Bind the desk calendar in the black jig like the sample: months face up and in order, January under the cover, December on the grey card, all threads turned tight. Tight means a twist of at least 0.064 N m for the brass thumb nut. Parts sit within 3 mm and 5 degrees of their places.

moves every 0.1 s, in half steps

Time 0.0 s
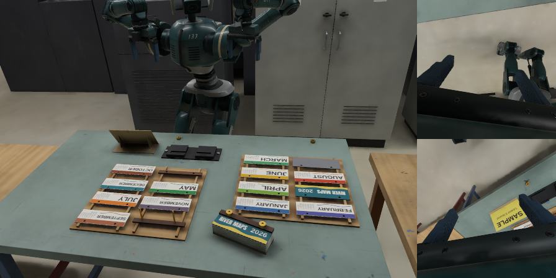C531 R427599587500600501585500448110e384557647 L530600568500600501415499552110e583558621

hold
L500500498
L498502492497500503500
L498504482493502506500
L497504470487504507500
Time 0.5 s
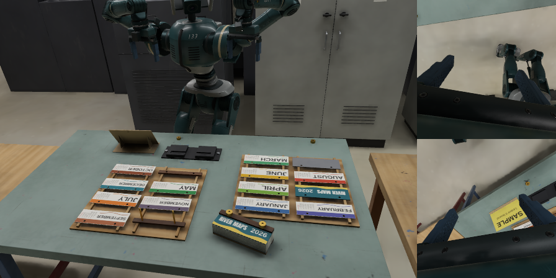C531 R427599587500600501585500448110e384557647 L530601567498600498415499552110e583559621

L495506458482506510500
L491506445477506516500
L491504432473508516500
L488502423467510518500
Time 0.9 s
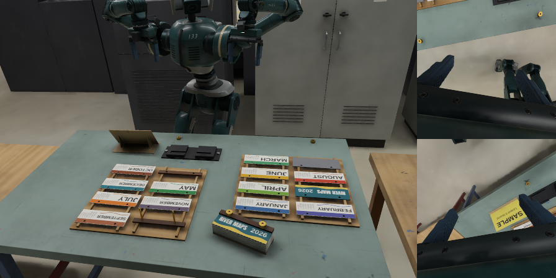C531 R427599587500600500585500448110e384557647 L528602555487598482418499557110e586565618

L482498414461512519500
L479492406457514520500
L474486397452516521500
L469476392445516521500
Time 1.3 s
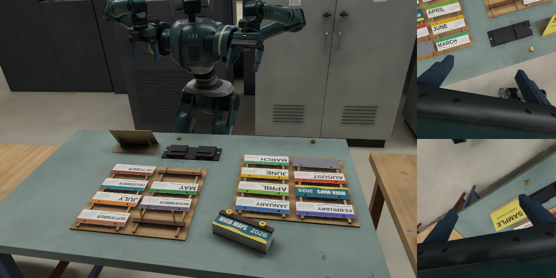C531 R427599587500600500585500448110e384557647 L524601535470584456424506564110e590576612

L463466394440518518500e506564462
L454456398436520517500e499570453
L445444404432522516500e493570450
L437432414427522513500e484564448
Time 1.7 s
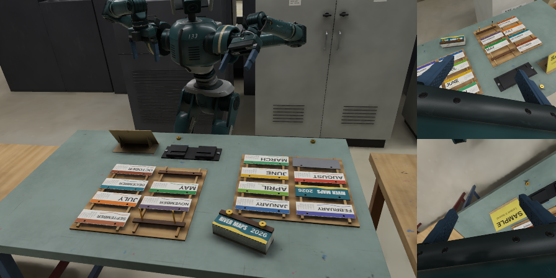C531 R427599586500600500585500448110e384557647 L514592512452552429432528567110e589590602

L430422426420522508500e477562444
L423414442415522505500e466558442
Re500498500 L416410458412522500500e460550441
L412412475408520492500e454540441
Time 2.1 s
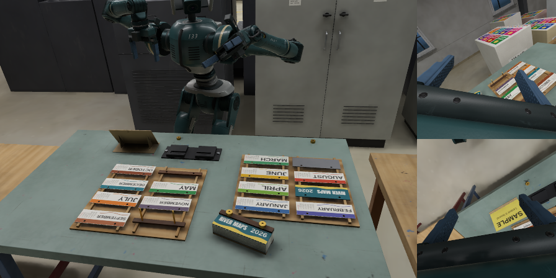C531 R427599586500600500585500448110e384557647 L497574499437503422441563550110e582603589

L406420495404516483500e448528442
L402438512402514475500e450520450
L396454530400512467500
L391476542399510462500
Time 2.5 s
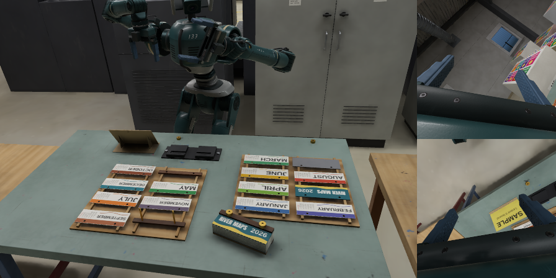C531 R427599586500600501585500448110e384557647 L475560501425464444459591497110e570607577

L385500555398512458500
L380526568397516452500
L383552578396520450500
L390576583397524446500
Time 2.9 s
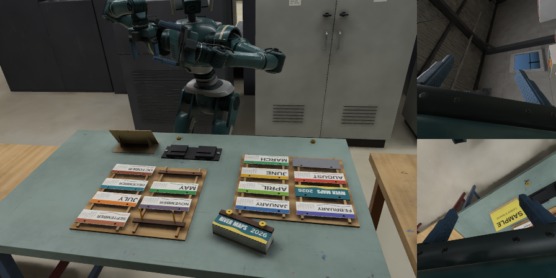C531 R427599586500600500585501448110e384557647 L450565515408464484484572433110e559604569

L407596579401528443500e450460477
L431612567407534443500e450452479
L455624555408538441500e453452484
L482630537416538439500e457450489
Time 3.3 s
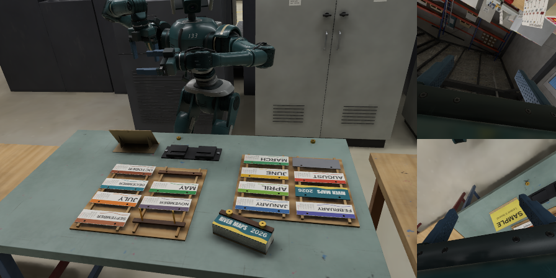C531 R427599586500600500585500448110e384556647 L434588530403509521481515403110e548595564

L510626516424538437500e460448495
L534614498432538436500e460448497
L556598483438536434500e463448500
L571580469446532436500e468452503
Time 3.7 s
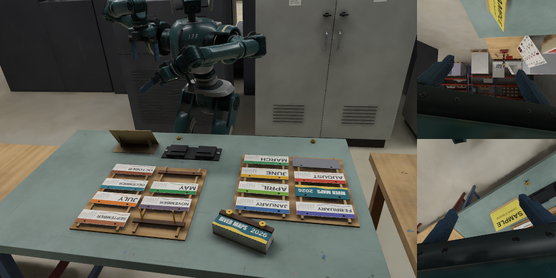C531 R427599586500600500585500448110e384557647 L441613531428564527452481415110e540585563

L581558461455528438500e473456508
L587536459462524443500e475456508
L587518459469520447500e478460509
L585504460474514450500
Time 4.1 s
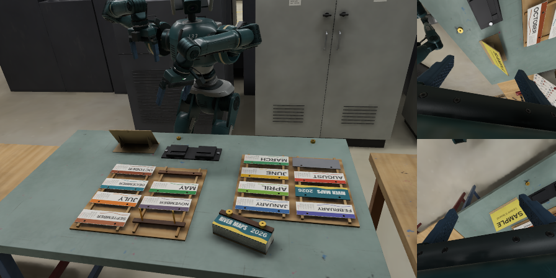C531 R427599587500600501585500448110e384557647 L460622522466593513429484432110e535575565

L576496466480510455500
L564490473484508465500
L552486478489506472500
L540488485493504479500
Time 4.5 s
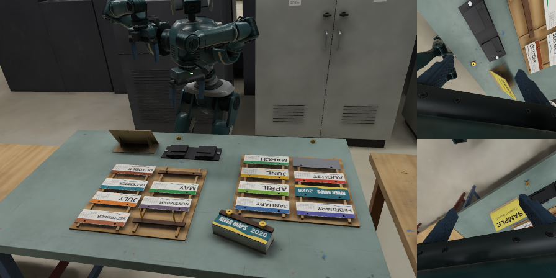C531 R427599587500600501585500448110e384557647 L475620515493600502422496438110e532571567

L522492491495502487500e493484506
L511496495496500493500
hold
hold
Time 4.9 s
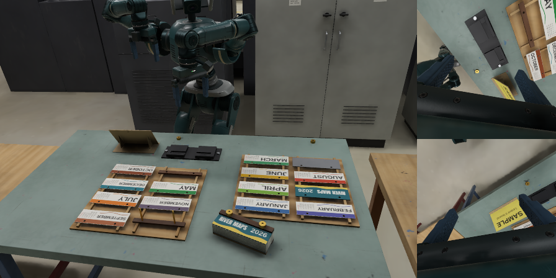C531 R427599586500600501585500448110e384557647 L478619514500600500421500439110e531569567

hold
R500504500 L498504500
R500512500e500514500 L498514500e500516500
R500526500e500530500 L500528500e500530500
R500540500e500540500 L502540500e500540500
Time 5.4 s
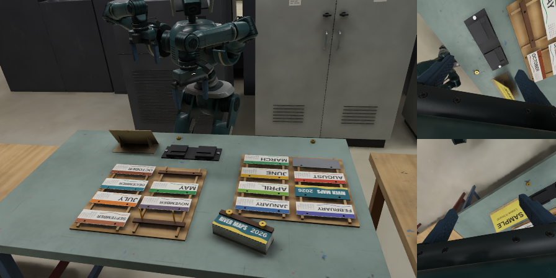C531 R427602587500600500585500448110e384560647 L478622514500600500421500439110e531572567

R500550500e498544498 L500548500e502544500
R500552500e496546499 L500552500e502546498
R500546500e498542500 L500546500e502542500
R500540500e500540500 L500540500e500540500
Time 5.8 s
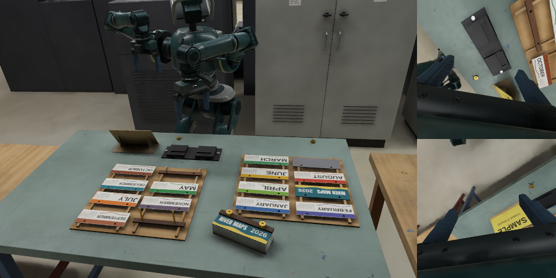C531 R427613586500600501585500448110e384569646 L478633514500600500421500439110e532581567

R500538500e500540500 L500538500e500540500
R500538500e500540500 L500538500e500540500
R500538500e500540500 L500538500e498540500
R500538500e500540502 L500538500e498540500
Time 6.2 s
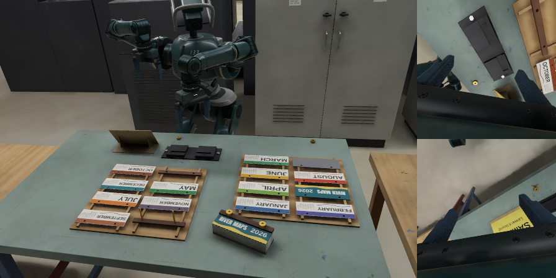C531 R427621586500600501585500448110e384578646 L478641514500600500421500439110e532590567

R500542500e500542500 L500542500e500542500
R500542500e500540500 L500540500e500540500
R500534500e502536502 L500534500e498536500
R500522500e504530501 L500522500e497532503
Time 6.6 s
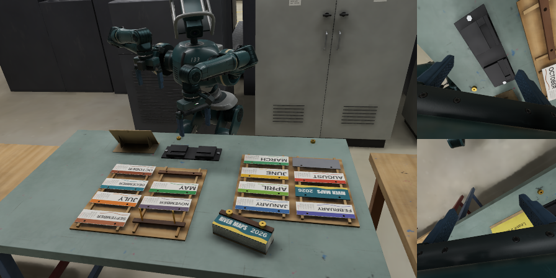C531 R427630586500600501585500448110e384587647 L478650514500600500421500439110e532599567

R500508500 L500508500
hold
hold
hold
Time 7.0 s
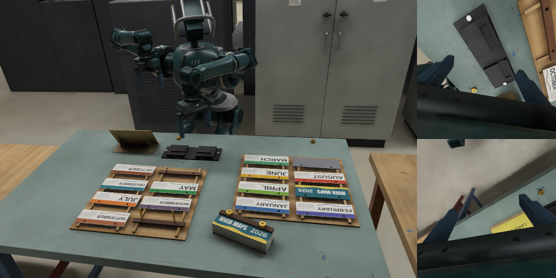C531 R427631587500600500585500448110e384589647 L478650514500600500421500439110e531601567

hold
hold
B503502505
B507504514
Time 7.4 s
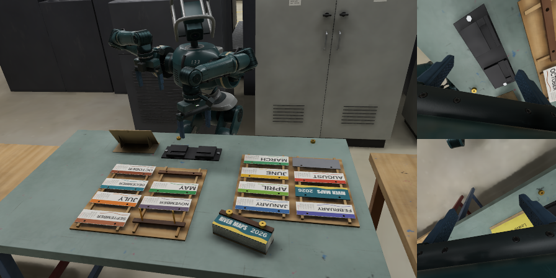C531 R427631586500600500585500448110e385589646 L479650514500600500421500438110e532601567

B512507524
B516510533
B521513541
B525515548
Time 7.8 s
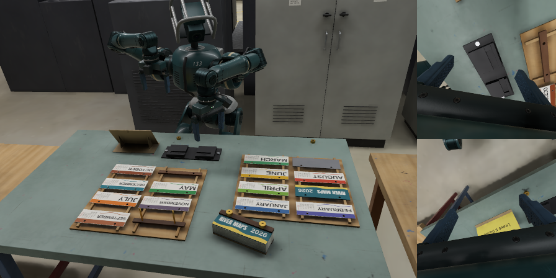C531 R436631574500600500590500456110e388589629 L494650506500600500427500431110e542601565

B528518556
B531520562
B534523568
B536524573
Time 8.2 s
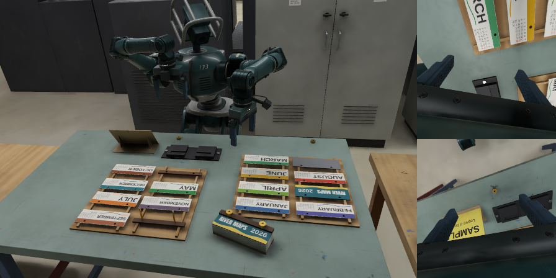C531 R457631552500600500596500474110e399589597 L526650496500600500441500419110e563601563

B537525577
B539526579
B539527580
B540527581
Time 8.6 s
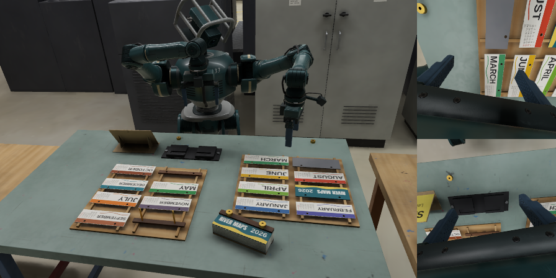C531 R489631530500600500600500497110e423589561 L570650493500600500462500407110e590601566

B539526580
B539526580
B538525577
B536524572
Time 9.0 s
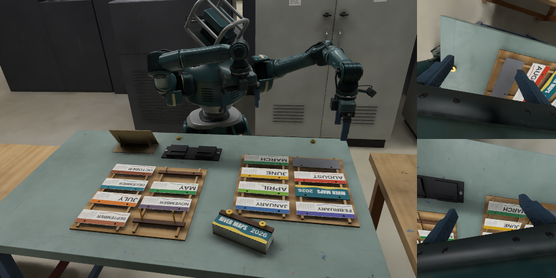C531 R526631516499600500598501522110e454589530 L614651499500600500486500401110e615601575

B533522567
B531520563
B527518556
R498500500 B524516549
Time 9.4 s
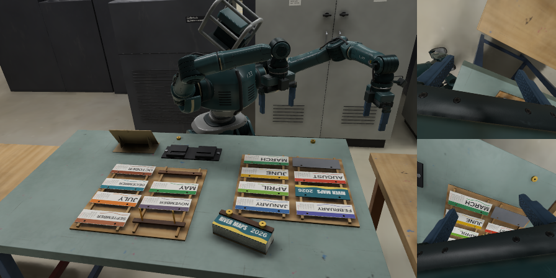C531 R557631512499600500592501540110e484589512 L646651512500600500505500400110e633601587

B521513541
B517510533
B511507523
B507504513
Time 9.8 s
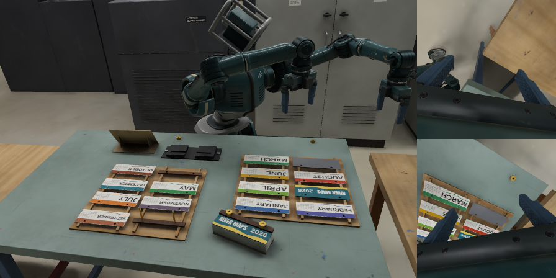C531 R574631513499600500587501549110e501589505 L663651522500600500515500401110e642601595

hold
hold
hold
hold
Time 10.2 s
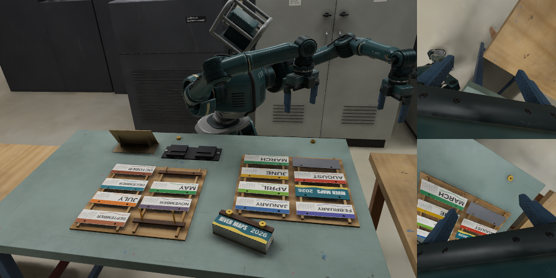C531 R575631513499600500587500550110e502589504 L664650522500600500516500401110e642601595

hold
hold
R498500498500502500500
R488502491500512500500
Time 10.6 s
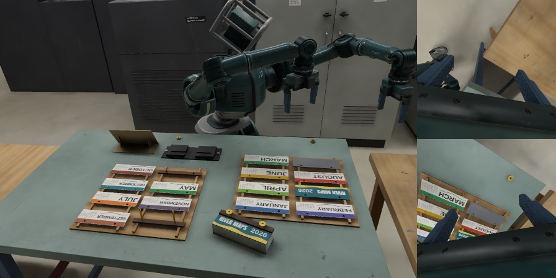C531 R575631512499600500588500548110e502589504 L664651523500600500516500401110e642601595

R473506480500526500500
R450510462500548500500
R433512448500568500500
R423514440500578500500e417496486
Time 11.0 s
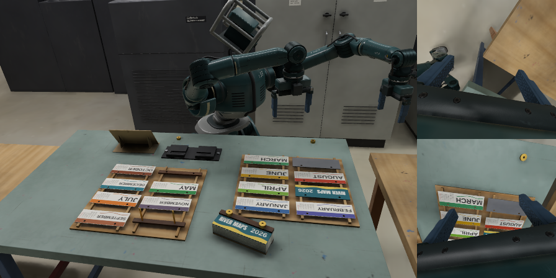C531 R563634503500600500600500509110e491589501 L664651522500600500516500401110e642601595

R418516437500582500500e414496491
R415516435500584500500e414502493
R413516434502588500500e417506496
R415516435502586500500e422508501
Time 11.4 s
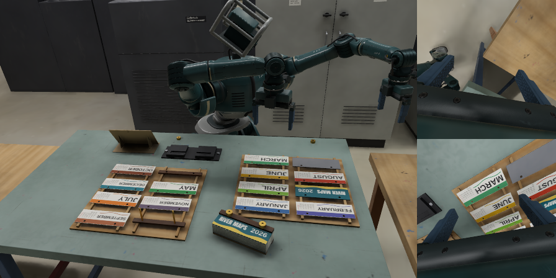C531 R545637489500600501585500448110e473589499 L664651522500600500516500401110e642601595

R415516433500586500500e427510504
R415516433500586502500e431512505
R415516433500586502500e438514506
R415518433500584500500e441516510
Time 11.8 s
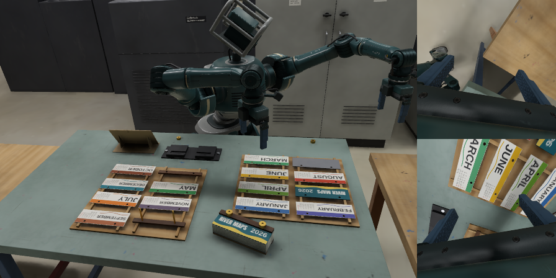C531 R526641475500600501536501407110e457592500 L664651522500600500516500401110e642601595

R413518434498586500500
R413516434498586502500
R415516433500586500500e455532500
R415516433500586500500e459534499
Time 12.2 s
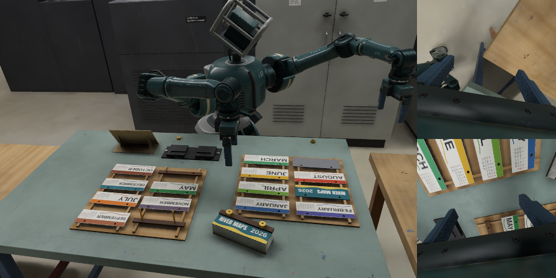C531 R507645460501600500472501404110e446597501 L664650522500600500516500401110e642601595

R415518433500586500500e467528501
R415516435500584500500e473532498
R413516434500584502500
R415518433500584502500
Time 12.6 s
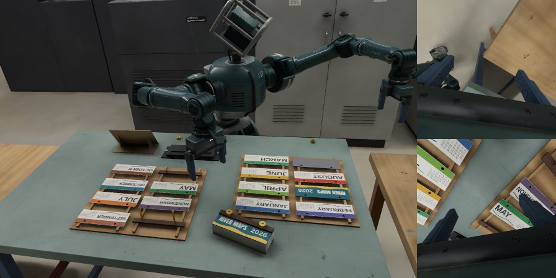C531 R489648446500600501420501440110e440604501 L664651522500600500516500401110e642601595

R415518435500586500500e490526494
R415516435500586500500
R415516435500584500500
R425514441498572502500
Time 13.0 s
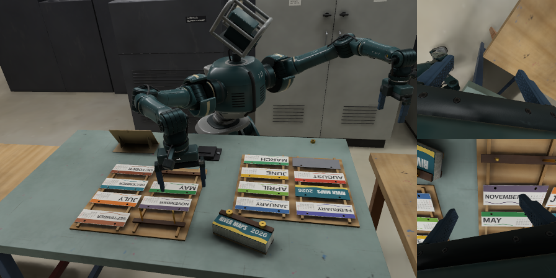C531 R470652432501600501400501500110e439608500 L664651522500600500516500401110e642601595

R437514449498554502500
R435514447498530500500
R432514446
R447510457
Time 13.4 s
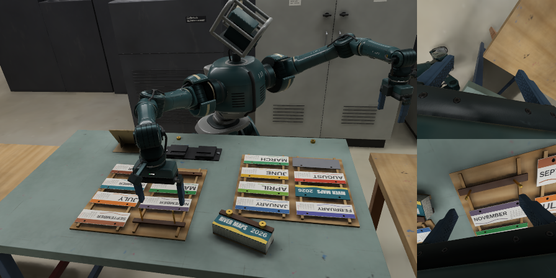C531 R456655421501600500402501520110e445611495 L664650522500600500516500401110e642601595

R467506471
R486502485
R497502495
hold
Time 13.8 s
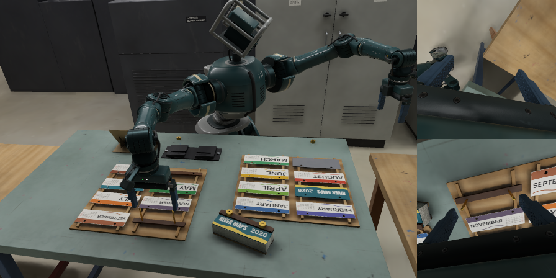C531 R453656418501600500402501518110e451613492 L664651522500600500516500401110e642601595

hold
R500514502
R501528504
R500536502
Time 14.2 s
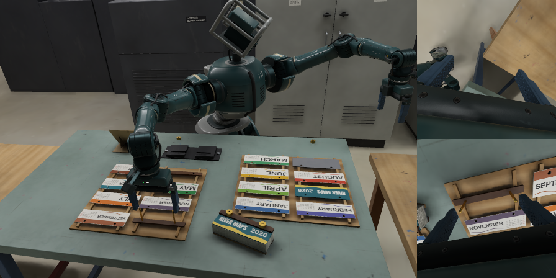C531 R453660419500600500402500518110e448613493 L664651522500600500516500401110e642601595

R500538500
R500536500
R500532500
R500518500
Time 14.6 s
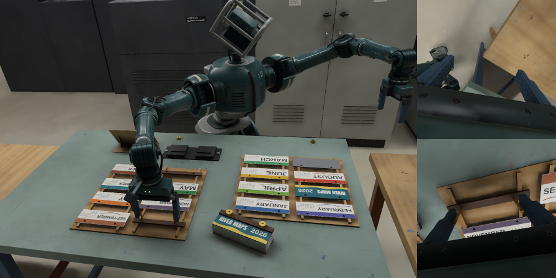C531 R453667419500600500402500518110e446616493 L664651522500600500516500401110e642601595

hold
hold
R500500500500502500490
hold
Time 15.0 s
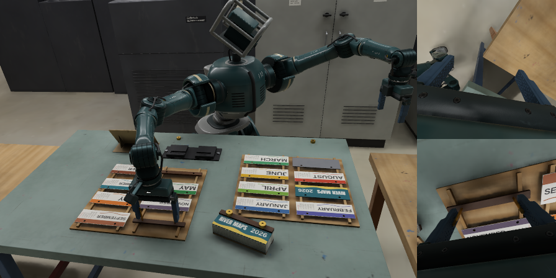C531 R453667419500600500402500519104e445616493 L664651522500600500516500401110e642601595

hold
hold
R500498500
R502480502
R508460508
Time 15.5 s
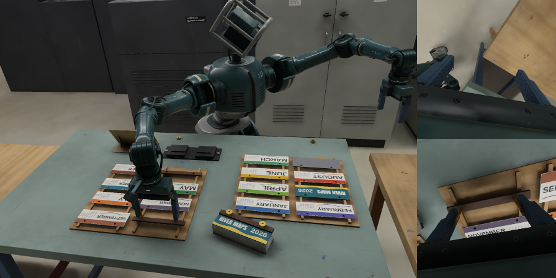C531 R453664419500600500402500519104e446616494 L664651522500600500516500401110e642601595

R526444525
R543444545500498500500
R559462562500494500500
R572484574502490500500
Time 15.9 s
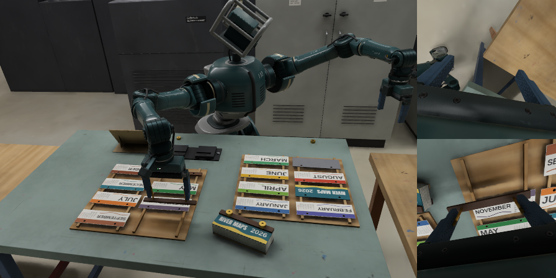C531 R464655429500600499401500516104e439611499 L664651523500600500516500401110e642601595

R578496579502488500500
R580500580502490500500
R580500580502490500500
R578500579502490500500
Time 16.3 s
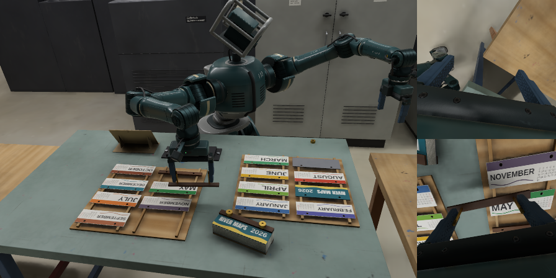C531 R481654447499600499400499508104e433612503 L664651522500600500516500401110e642601595

R579500578502490500500
R580502580502492500500e506486501
R582502580502490498500e514482497
R580500580502490498500e519480494
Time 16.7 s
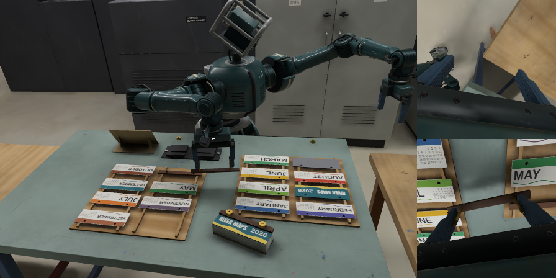C531 R498654464500600499400500501104e434609503 L664651522500600500516500401110e642601595

R580500580502490500500e528478489
R580502580502490500500e536474488
R582502580502490500500e542472486
R579500578502490500500e550468486
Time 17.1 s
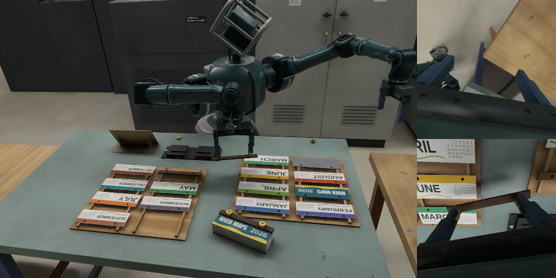C531 R515654481499600499400499494104e441603500 L664651522500600500516500401110e642601595

R579500578502492498500e557466489
R582500580502490498500e563466490
R580500580502490500500e572466490
R579502578502490500500e576466493
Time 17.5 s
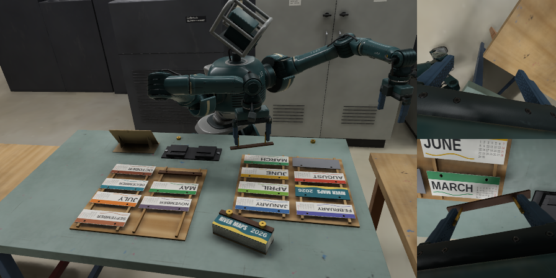C531 R532654498499600500401499487104e455596498 L664650522500600500516500401110e642601595

R577504577502490500500
R575506575502492500500
R559506558
R542506540
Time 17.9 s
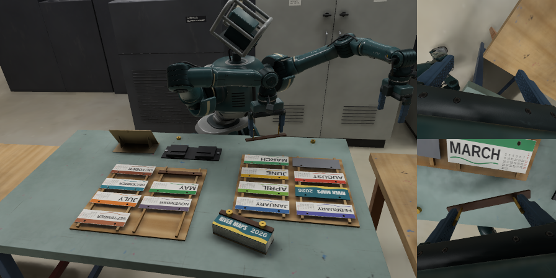C531 R546656512499600500402499482104e472590498 L664651523500600500516500401110e642601595

R521504520
hold
hold
R500500500
hold
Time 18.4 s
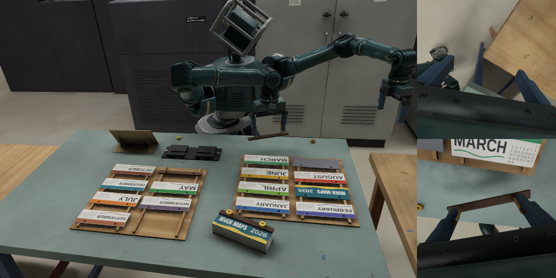C531 R548656514500600500402500483104e475590498 L664651522500600500516500401110e642601595

B499497496
B497491488
B494484479
R498500498500500498500 B492479472
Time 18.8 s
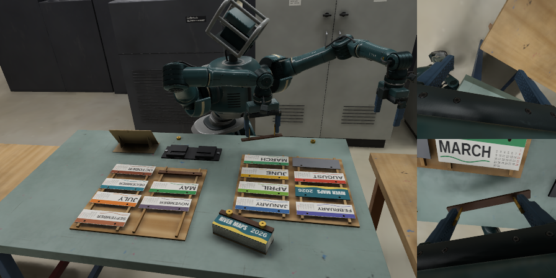C531 R539656512500600500401500487104e468590499 L655651515500600500511500401110e638601590

B490474466
B489471461
B488468457
B487467455
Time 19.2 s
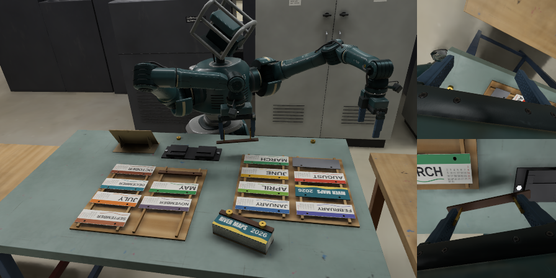C531 R514656508500600500400500499104e443590504 L630651498500600500499500400110e623601575

B487466455
B487467455
B488469458
B489472462
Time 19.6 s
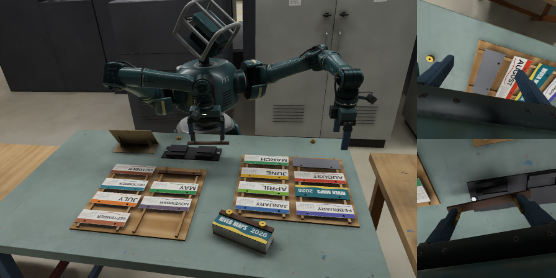C531 R486656508500600500401500512104e415590514 L600651482500600500486500401110e603601559

B491475467
B493481474
B495486481
B497492490
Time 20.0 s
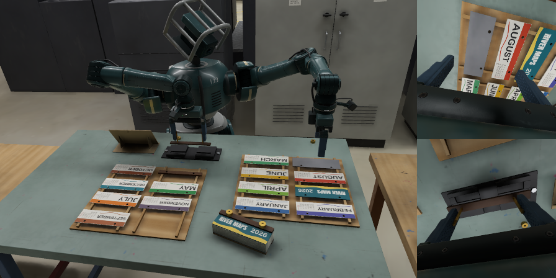C531 R471656510500600500402500520104e399590521 L583650476500600500479500402110e590601551

hold
hold
hold
hold
hold
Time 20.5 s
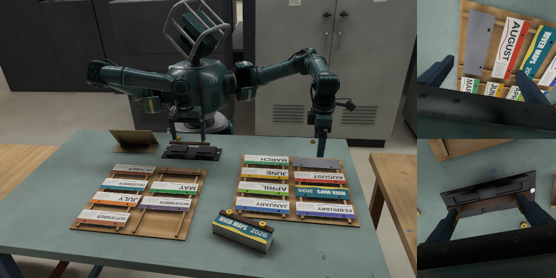C531 R471656510500600500402500520104e398590522 L583651476500600500479500402110e589601551

R502512500 L504512509500500500460
R502524500500498500500 L507526521
R502530500 L508546527500498500500
R502530500 L508560527e536532524
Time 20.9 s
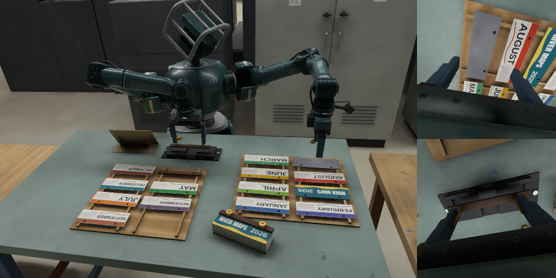C531 R472660510500600500402500519104e399591520 L584656479500600500479500402087e593602554

R500520500 L506556519e528534516
L504540509
L500520502
hold
